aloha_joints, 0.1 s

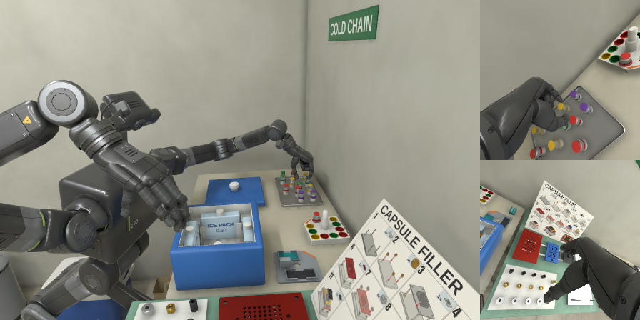R joints 22 127 33 109 121 -81 36, 378 -301 359, 0 0 -100, 100 0 0, 96, tips 15 -12 123, 21 106 124, 4 106 125, -13 107 122, -28 104 102. L joints 78 67 -44 90 67 -78 19, 583 446 104, 1 0 -100, -100 -5 -1, 18, tips 15 -24 124, 15 -70 125, 6 -43 74, -10 -40 66, -21 -39 60. Torso joints 160. Base. Camera 661 -688 628, -27 89 -36, 96 27 -6
[1.356, 1.162, -0.773, 1.565, 1.173, -1.361, 0.333, 0.18, 0.015, -0.024, 0.124, 0.015, -0.070, 0.125, 0.006, -0.043, 0.074, -0.010, -0.040, 0.066, -0.021, -0.039, 0.060, 0.377, 2.218, 0.584, 1.907, 2.118, -1.408, 0.626, 1.00, 0.015, -0.012, 0.123, 0.021, 0.106, 0.124, 0.004, 0.106, 0.125, -0.013, 0.107, 0.122, -0.028, 0.104, 0.102, 0.160, 0.000, 0.000, 0.000]

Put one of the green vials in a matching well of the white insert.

[1.298, 1.233, -0.755, 1.542, 1.193, -1.309, 0.320, 0.18, 0.015, -0.024, 0.124, 0.015, -0.069, 0.125, 0.006, -0.044, 0.074, -0.010, -0.040, 0.065, -0.021, -0.039, 0.060, 0.377, 2.219, 0.584, 1.907, 2.118, -1.408, 0.626, 1.00, 0.015, -0.012, 0.123, 0.021, 0.106, 0.124, 0.004, 0.106, 0.125, -0.013, 0.107, 0.122, -0.028, 0.104, 0.102, 0.160, 0.000, 0.000, 0.000]
